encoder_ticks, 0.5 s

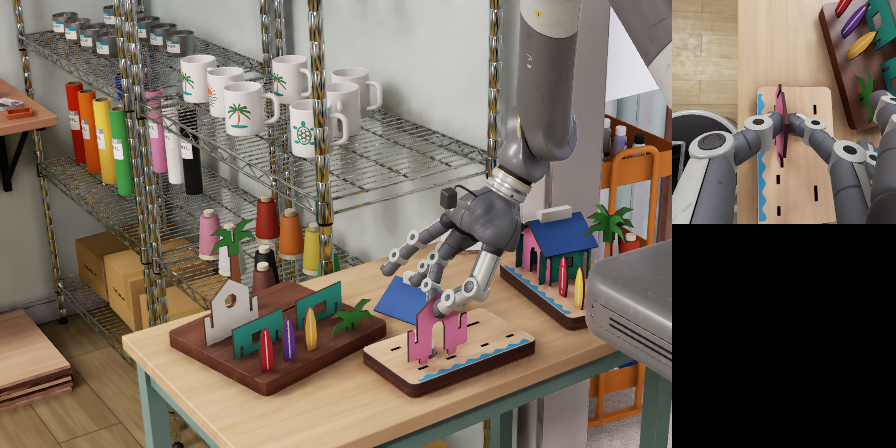R joints -53 27 -44 143 76 57 -86, 402 212 124, 9 55 -83, 99 -1 11, 0, tips 0 -11 175, 30 95 177, 0 9 178, -30 95 176. Torso joints 823. Camera -804 1005 837, 82 -43 -38, -48 -88 -4
1450,2355,1544,3676,2908,2699,1069,0,0,-11,175,30,95,177,0,9,178,-30,95,176,823

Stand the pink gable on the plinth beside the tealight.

1450,2368,1553,3680,2939,2694,1047,0,0,12,162,30,94,177,0,-28,154,-30,95,176,823
